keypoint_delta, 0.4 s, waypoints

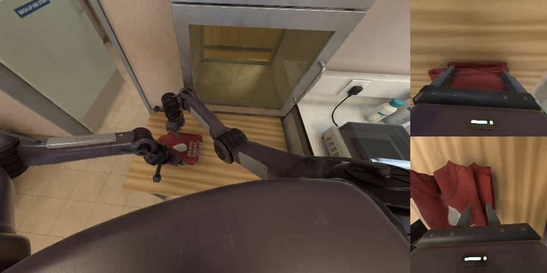R -146 624 402, -2 100 -4, 24 4 97, 34. L -166 657 250, 5 97 24, -97 -1 23, 110. Base. Camera 741, 0 86 51, 100 0 0

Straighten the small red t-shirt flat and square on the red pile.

R509535514500484455489504454 L500500500 B500500500
